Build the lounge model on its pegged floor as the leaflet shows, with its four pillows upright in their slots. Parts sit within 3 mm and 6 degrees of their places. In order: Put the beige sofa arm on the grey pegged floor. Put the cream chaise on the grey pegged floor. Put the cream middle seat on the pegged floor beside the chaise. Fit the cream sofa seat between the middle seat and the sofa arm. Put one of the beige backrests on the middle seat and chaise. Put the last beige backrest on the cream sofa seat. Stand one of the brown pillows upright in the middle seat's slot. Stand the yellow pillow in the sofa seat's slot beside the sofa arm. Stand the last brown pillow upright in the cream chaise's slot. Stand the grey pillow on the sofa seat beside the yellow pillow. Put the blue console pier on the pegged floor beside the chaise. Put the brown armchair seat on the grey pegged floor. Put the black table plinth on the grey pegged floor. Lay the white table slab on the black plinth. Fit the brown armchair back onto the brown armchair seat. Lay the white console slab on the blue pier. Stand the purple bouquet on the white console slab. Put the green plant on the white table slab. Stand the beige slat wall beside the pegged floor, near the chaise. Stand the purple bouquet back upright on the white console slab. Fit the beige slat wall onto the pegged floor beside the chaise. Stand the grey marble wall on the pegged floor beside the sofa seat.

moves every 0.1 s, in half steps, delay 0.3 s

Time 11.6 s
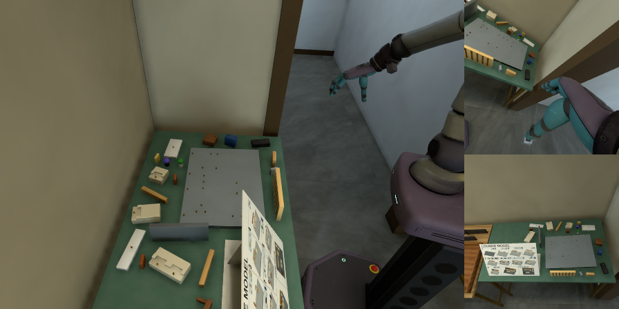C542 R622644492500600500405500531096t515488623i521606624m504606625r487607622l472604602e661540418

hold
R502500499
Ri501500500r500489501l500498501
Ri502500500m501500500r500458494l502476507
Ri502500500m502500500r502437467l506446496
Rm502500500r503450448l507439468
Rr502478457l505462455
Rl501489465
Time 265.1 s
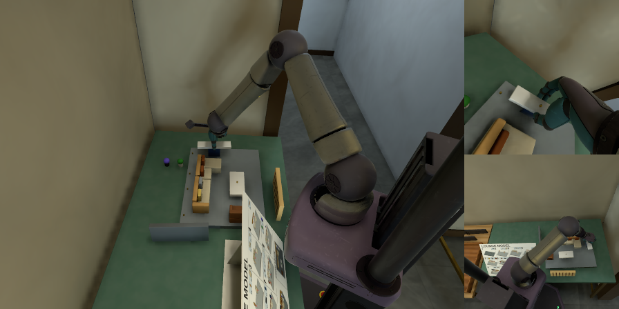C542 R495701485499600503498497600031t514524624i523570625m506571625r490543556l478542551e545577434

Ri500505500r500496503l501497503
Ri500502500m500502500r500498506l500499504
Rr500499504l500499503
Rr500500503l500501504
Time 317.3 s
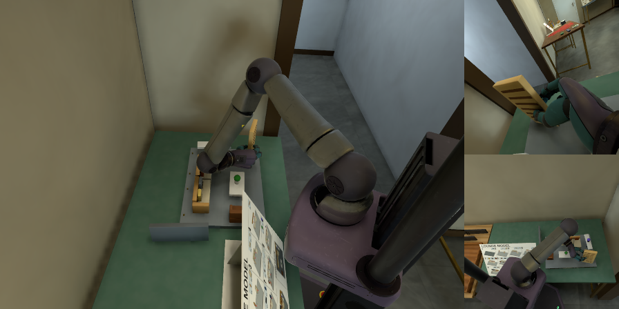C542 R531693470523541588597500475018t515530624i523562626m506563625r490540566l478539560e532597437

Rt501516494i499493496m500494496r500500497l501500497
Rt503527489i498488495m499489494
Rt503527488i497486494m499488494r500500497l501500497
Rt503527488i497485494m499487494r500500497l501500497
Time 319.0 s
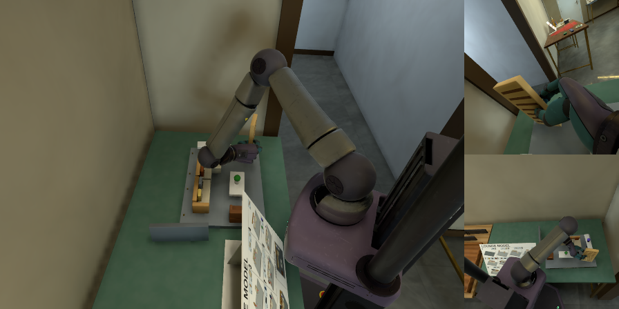C542 R531685470518543588598500480010t515534624i524559625m505559625r490541557l478541552e535588435

R506438501482458498500i497484494r500502499
R503438500480458497500
R500438500482458496500
R498438501482458496500
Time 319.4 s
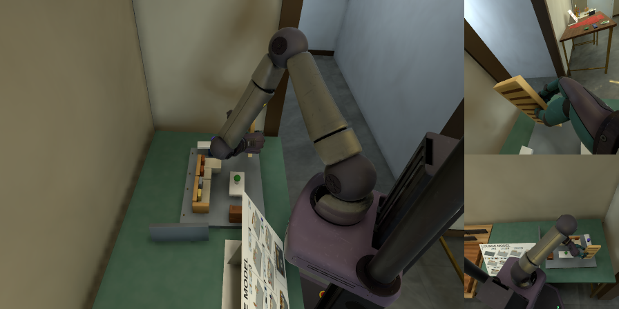C542 R532675470496553585600500504010t515534624i524559625m505559625r490542556l478542551e545573431

R494440502483456493500
R492440503483456493500
R487440502484456492500
R484442502483458490500
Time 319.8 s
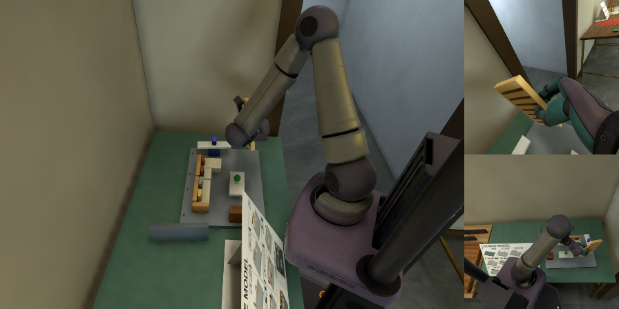C542 R531665470477563574595500530010t515534624i523559625m505559625r490543556l478542551e558558422

R480444502485458489500
R475446503485458489500
R470450502486458488500
R462454502488456487500
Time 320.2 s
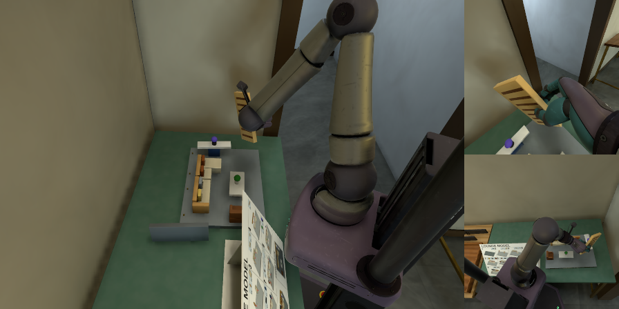C542 R528655470463572558584500554010t515534624i523559625m505559625r490543556l478542551e570546408

R458460503488456484500
R454464504488458484500
R451472503488458484500
R446478504491458484500
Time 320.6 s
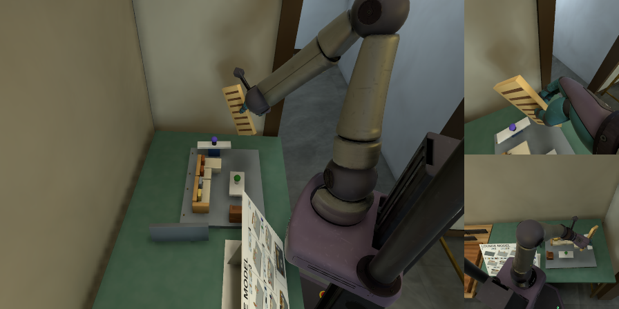C542 R522647470456580541567500574010t515534624i523559625m505559625r490543556l478542551e576541395

R445486502493456483500e508506521
R444490504493456483500
R445496502494458482500
R442500502496458481500
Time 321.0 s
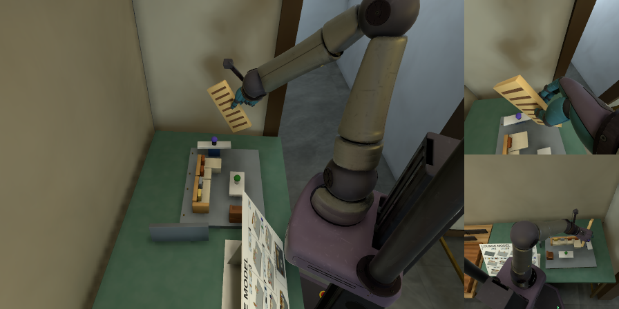C542 R513642470456587523546500589010t515534624i523559625m505559625r490543556l478542551e577540392

R444504501497458482500
R444506501499456481500
R444512501499456481500
R446516500502458482500
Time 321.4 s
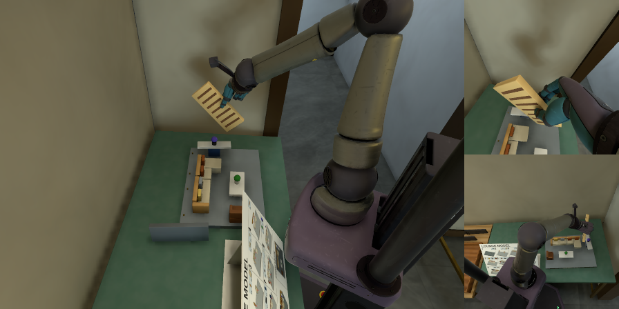C542 R503641470462592509521499598010t515534624i523559625m505559625r490543556l478542551e578542399

R447520498502458482500
R450522499504458482500
R452528498504458482500
R454532498506458481500
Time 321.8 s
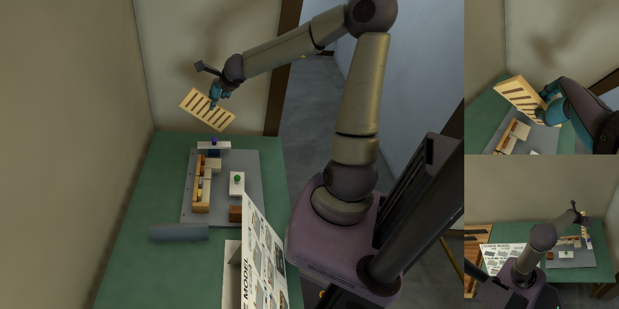C542 R493644470473596499494500600010t515534624i523559625m505559625r490543556l478542551e577546409

R457536499507458483500
R462540498508458484500
R466544497508458484500
R469546495510456483500
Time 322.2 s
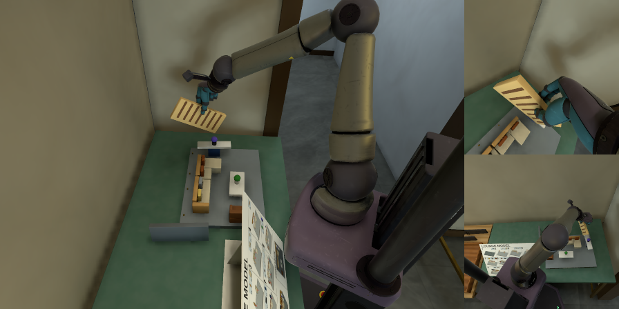C542 R484649470486599496469500595010t515534624i523559625m505559625r490543556l478542551e573552419

R473548497511458485500
R477550495512458486500
R480552497513458488500
R484552494515458487500
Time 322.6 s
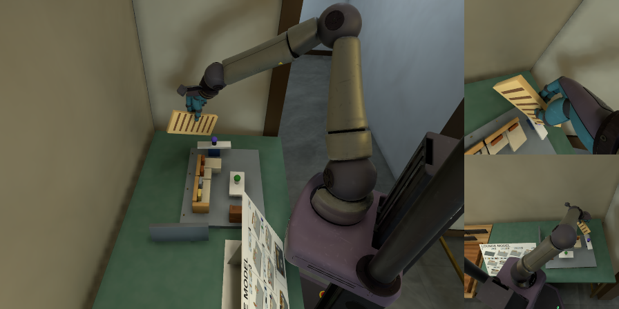C542 R478657470497600498445500583010t515534624i523559625m505559625r490543556l478542551e569559427

R487552495516458488500
R491554494516458488500
R494554495517458490500
R495556494519458492500
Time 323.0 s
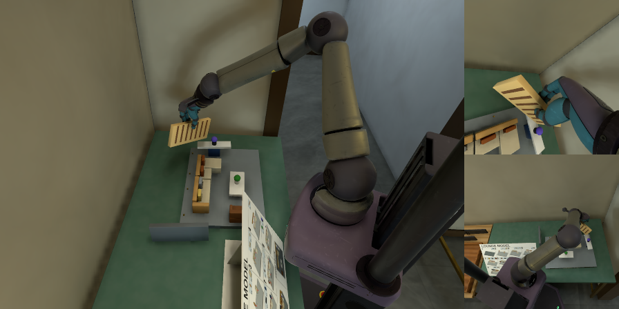C542 R474667470506600507425500566010t515534624i523559625m505559625r490543556l478542551e565566433

R495554494517458493500e489534523
R499554496518458494500
R501556494518458494500
R504556495519458496500
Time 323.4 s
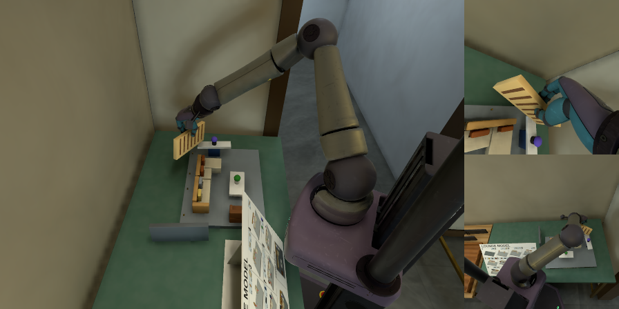C542 R472677470509598520410500544010t515534624i523559625m505559625r490543556l478542551e562571436

R504550495518462497500e514552537
R505544497514466500500i498483493m500488495e521552536
R502534496510476500500e518544529
R502526496507484500500e512536521
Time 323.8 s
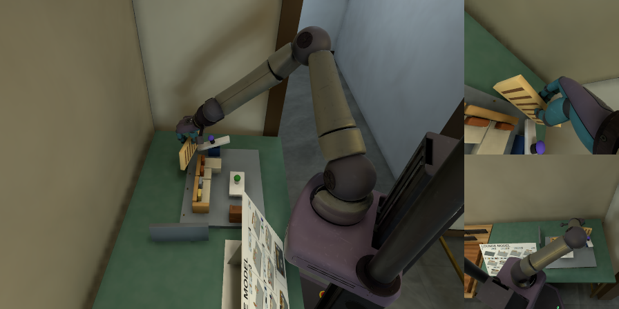C542 R472687470506594533402500519010t515534624i523559625m505559625r490543556l478542551e561577441

hold
R502504499
Rt503525489i496485493
hold
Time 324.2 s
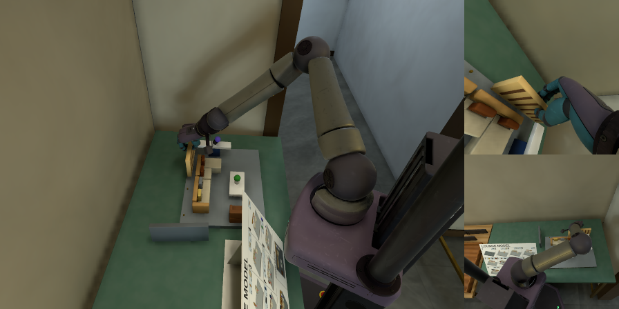C542 R472694470501592540400500503010t515534624i525558625m506560625r490543556l478542551e564586446

hold
R482496496
R461496494t504527489i496485494
R440502492
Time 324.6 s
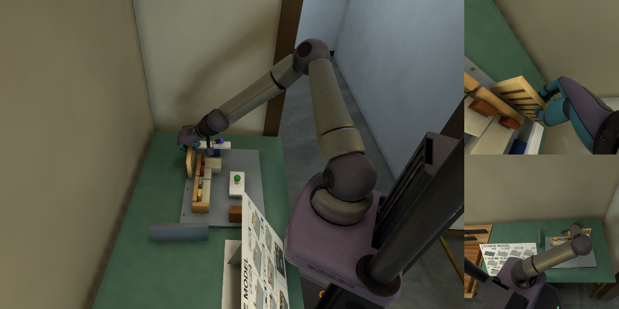C542 R472695470500591541400500502010t515534624i525558625m506559625r490543556l478542551e565587447

R431510490
R447518491
R469524495
R490518497e495528511
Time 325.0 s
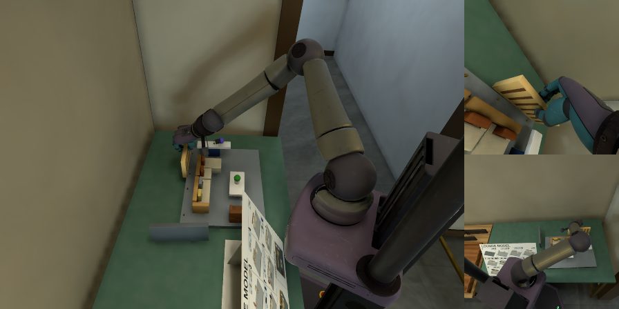C542 R466695469500591541400500501010t515534624i523559625m506559625r490543556l478542551e559587445

R500508500e501518509
hold
hold
hold
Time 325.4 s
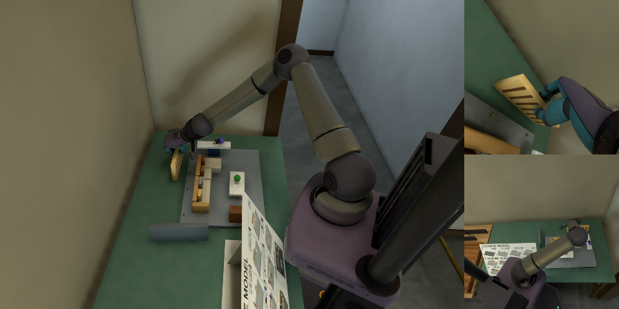C542 R459699468501591541400500502010t515534624i522559625m506559625r490543556l478542551e552591445

R502498499500498500500
R502500496500494503500
R502502496501490504500
R502506496
R502510499
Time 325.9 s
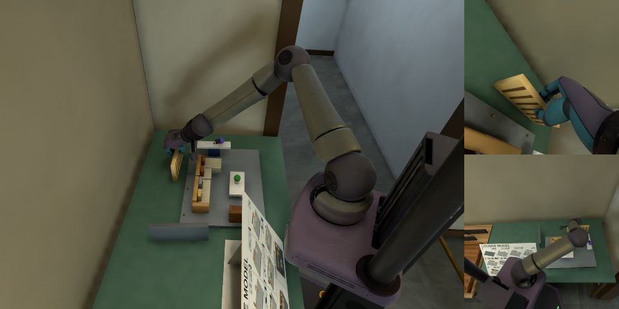C542 R459700468500591541400500501010t515534624i522559625m506559625r490543556l478542551e552592446

R500512497
R502512499
R502510499
R502510499t502526489i498483493m500488494
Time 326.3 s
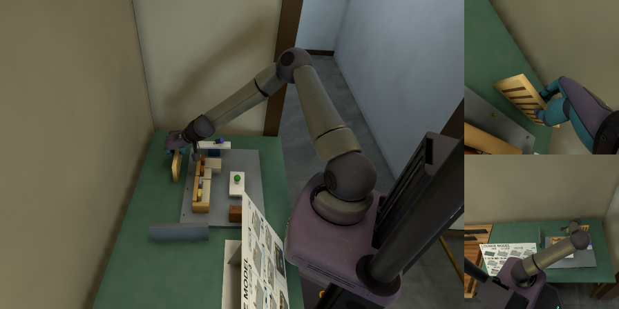C542 R459701468497591541400498497010t515534624i522559625m506559625r490543556l478542551e554594447

hold
R502498499
hold
hold
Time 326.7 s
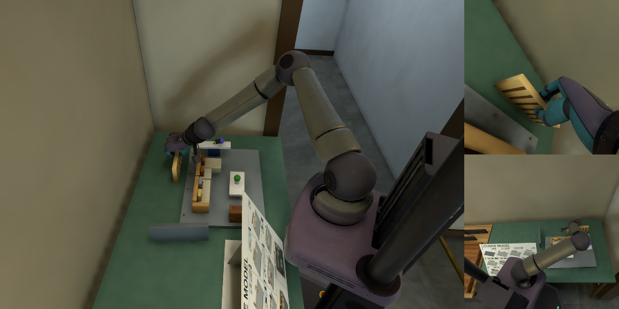C542 R459703468497591541400498497010t515534624i523559625m506559625r490543556l478542551e554596448

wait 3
Rt502524491i498485494m499489495
Rt501511497i499493498m499495498
Rt500499500i500501500m500501500
Rt500498500i499503500m500503500
Rt500496500i500504500m501504500
Rt500494500i500506500m500507500r500499502l500499501
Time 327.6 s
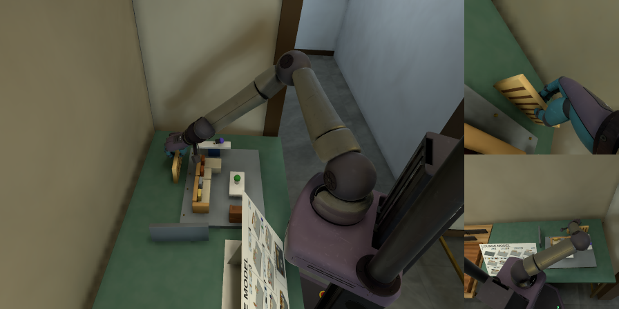C542 R459703468497591541400498497011t516533624i524559625m507559625r490543556l478542551e554596448

Rm500505500r500498506l501498505
Rt500498500m499503500r500498504l500498504
Rr500497504l501498504
Rr500498504l501498503
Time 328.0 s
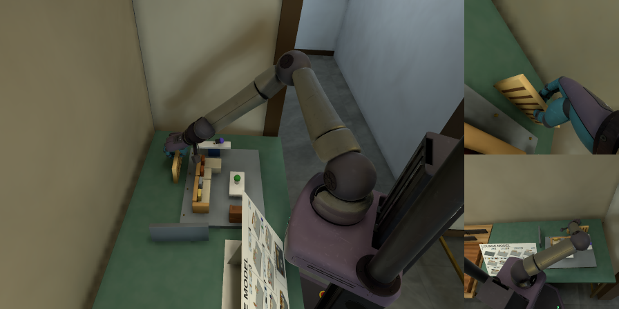C542 R459703468497591541400498497020t515529624i523564625m507564625r490543556l478542551e554596448

Rl501499503
hold
Rr500500502l500500501
Rl500500501
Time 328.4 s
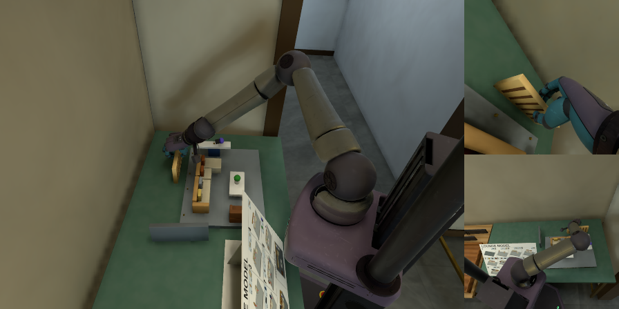C542 R459703468497591541400498497025t515527624i523567626m506567625r490540562l479539556e554596448

Rr500501501
R502488499r500501501l500501501
R502474499
R500454497
R502438496
R502430496e488426459
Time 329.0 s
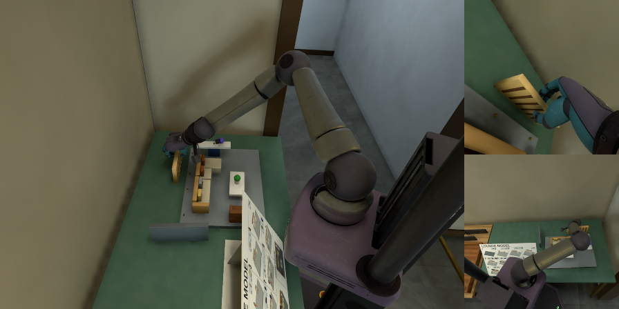C542 R459703468497591541400498497025t515527624i523567626m506567625r490540565l479539559e554596448

R502430499e483424453
R502442499e482436454
R502456499e481450460
R502472499e487468472
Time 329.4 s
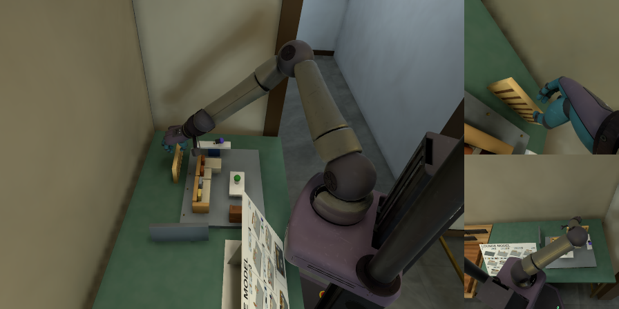C542 R459693468497591541400498497025t515527624i523567626m506567625r490540566l479539559e553586443

Re491484484
hold
hold
hold
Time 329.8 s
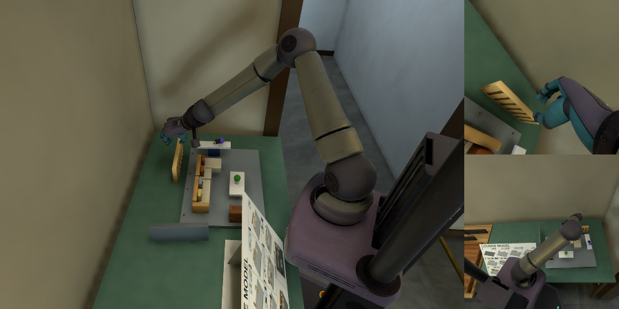C542 R459685468497591541400498497025t515527624i523567626m506567625r490540566l479539559e550576436

Rt499498501i500503501m500499499
Rt499488502i499514502m499489492
Rt500475502i497526502m499481475
Rt500467499i495529499m500479458
Rt501473497i495524496m501489462
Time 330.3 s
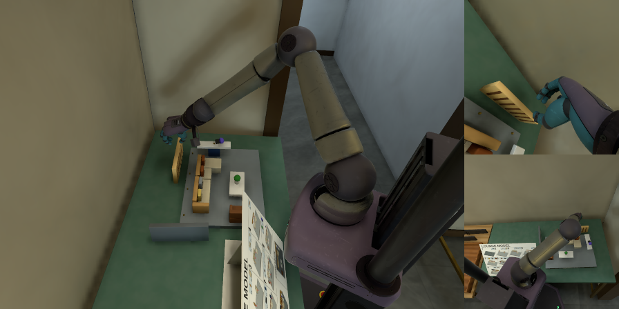C542 R459684468497591541400498497027t515525625i523569626m506566624r490540566l479539559e550575435

Ri495513496m501499479
Rt500494498m500500492
Rm500500496
Rt500504501i499498501
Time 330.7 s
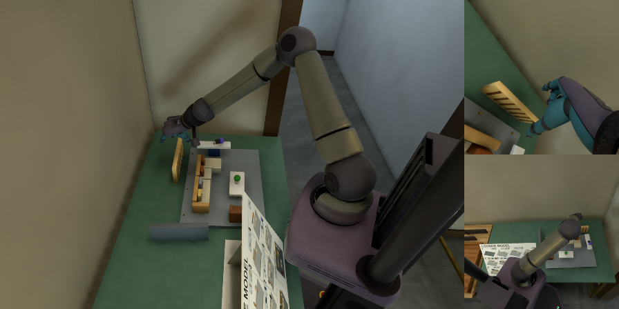C542 R459684468497591541400498497066t515491624i518602625m506543580r490540566l479539559e550575435

R510498503497502500500t500517502i500489502m500500499
R520496508494506499500t500516501i500489501
R530496511490512500500t500512500i500487500
R533498511483520500500t500509500i500489500
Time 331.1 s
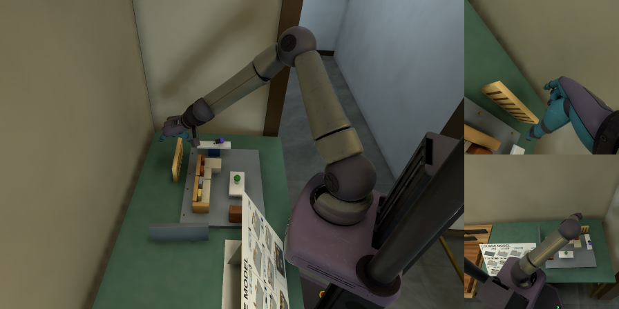C542 R459684468497591541400498497068t515490624i515603624m506544574r490540566l479539559e550575435

R535496514477526502500t500513500i500488500
R534488520474530504500t500507500i500488500
R540486521471534504500i500495500
R544490523469536505500t500502500i500496500
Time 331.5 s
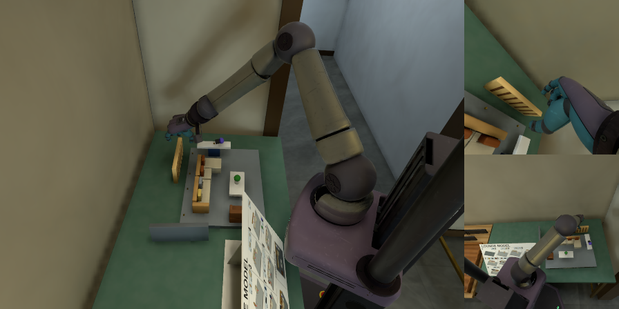C542 R464685470501594533400499506042t515508625i515586625m506544574r490540566l479539559e547571431

R545494522469536508500
R546496523470534509500t500503500
R547496521471534511500t500506499i500493499m500500499r500500499
R547494521471534511500t500501500i500499500m500499500r499500500
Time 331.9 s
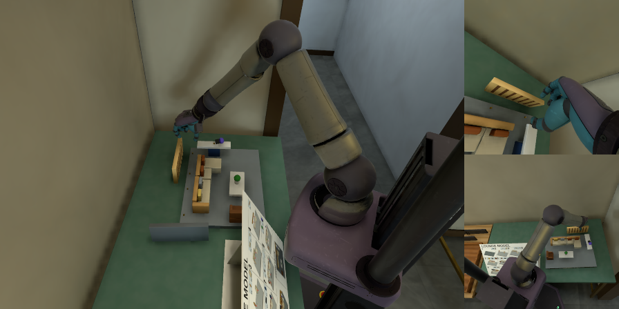C542 R470683473502599515404498526031t515515625i515578625m506544574r490540566l479539559e536566418

R547494521471536514500m500499500r500500501
R545496522472534515500m500500501r500500501
R547496521473534517500
R547496521474534519500
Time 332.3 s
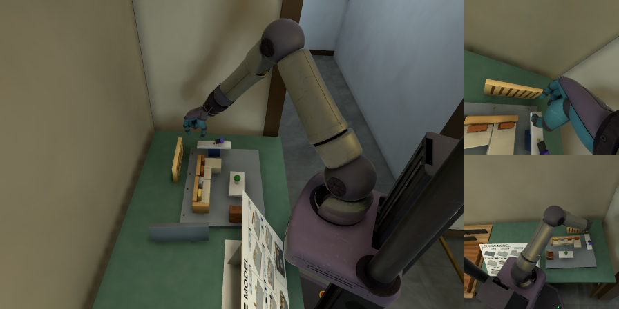C542 R478682477497600497411499546025t515518624i515574625m506543574r490540566l479539559e537566418

R548496519475534520500
R548496519476534522500
R547496518477534524500
R547498518479534522500e534502523
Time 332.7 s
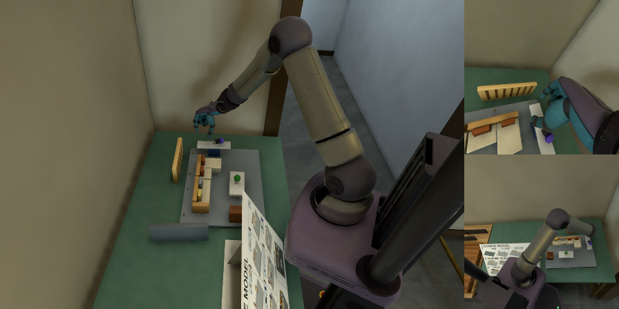C542 R486682480484597482424499564028t515517625i515576625m506543575r490540566l479539559e542565422

R547500518480534524500
R547502518481534526500
R549506517483534527500
R548508515485536528500
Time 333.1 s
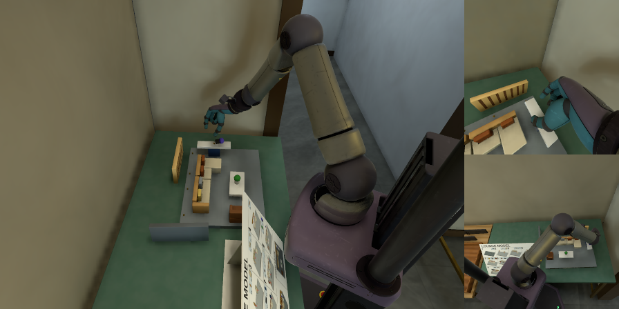C542 R493681483466591475439499579028t515517625i515576625m506543575r490540566l479539559e550565427

R543514511487532527500
R533518508490528524500
R523522505491522519500
R514522502495516513500
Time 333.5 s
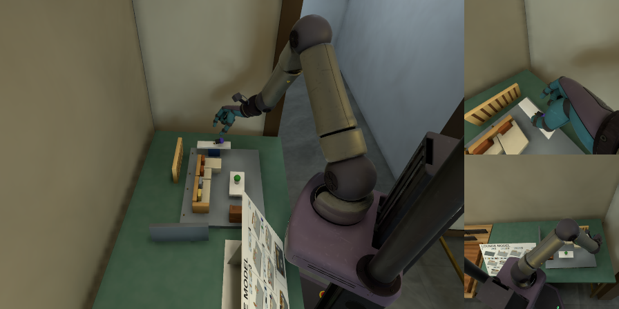C542 R501682486446581475458500591028t515517625i515576625m506543575r490540566l479539559e556567431

R506516498
R502508499500504503500
hold
hold
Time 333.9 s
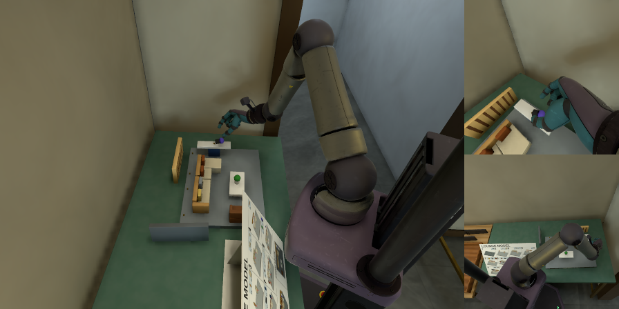C542 R504686488435573479469500595028t515517625i515576625m506543575r490540566l479539559e560571436

hold
hold
hold
R500498497
R499498496
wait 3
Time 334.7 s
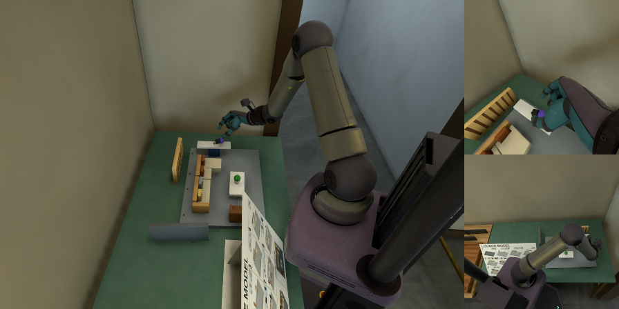C542 R504686488434573480470500596028t515517625i515576625m506543575r490540566l479539559e559572436

R502506496500502500500
R504518495500504500500
R504538495500508500500
R502550496501510502500
R502546496
